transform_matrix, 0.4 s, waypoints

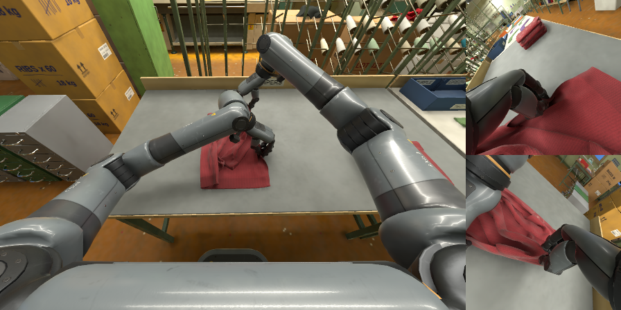R 661 -66 86, 0 -13 -99, -2 99 -13, 0, tips 16 46 120, 24 58 124, 6 58 124, -13 53 121. L 484 -103 20, -1 0 -100, -3 100 0, 0, tips 18 -45 120, 24 -58 124, 6 -56 124, -13 -52 121. Base. Head 0 53. Camera 124 0 482, 60 0 -80, 0 -100 0
right matrix: -1.000 -0.018 0.002 0.661 -0.018 0.992 -0.126 -0.066 0.001 -0.126 -0.992 0.086; gripper: 0.000; thumb: 0.016 0.046 0.120; index: 0.024 0.058 0.124; middle: 0.006 0.058 0.124; ring: -0.013 0.053 0.121
left matrix: -0.999 -0.033 -0.011 0.484 -0.033 0.999 -0.005 -0.103 0.011 -0.005 -1.000 0.020; gripper: 0.000; thumb: 0.018 -0.045 0.120; index: 0.024 -0.058 0.124; middle: 0.006 -0.056 0.124; ring: -0.013 -0.052 0.121
base: 0.000 0.000 0.000
head: -0.001 0.925

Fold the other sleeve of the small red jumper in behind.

right matrix: -1.000 -0.018 0.001 0.662 -0.018 0.990 -0.138 -0.064 0.002 -0.138 -0.990 0.087; thumb: 0.021 0.072 0.105; index: 0.023 0.037 0.115; middle: 0.006 0.047 0.119; ring: -0.013 0.054 0.121
left matrix: -0.999 -0.034 -0.011 0.483 -0.033 0.999 -0.014 -0.097 0.011 -0.014 -1.000 0.039; thumb: 0.022 -0.073 0.104; index: 0.022 -0.035 0.114; middle: 0.006 -0.046 0.119; ring: -0.013 -0.051 0.121
